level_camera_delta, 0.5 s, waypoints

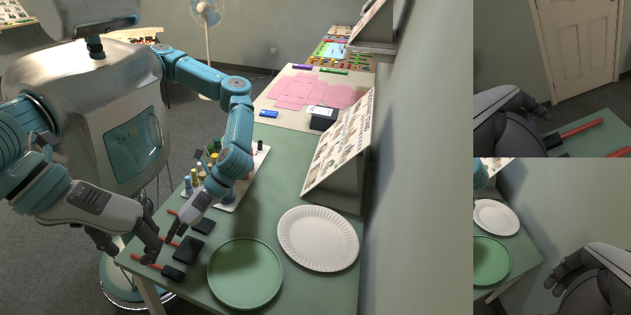R -163 346 229, 0 100 0, 100 0 -7, 36, tips 15 21 124, 22 72 125, 4 72 125. L -150 547 434, -45 87 19, 40 0 92, 60, tips 15 4 125, 15 -98 125, 6 -44 74. Base. Camera 1419, -1 61 79, 100 1 0

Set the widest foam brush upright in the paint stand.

R500500500500500500501t500500500i500500500m500499500 L499532500500501500499t500500500i500500501m500500500 B500500500
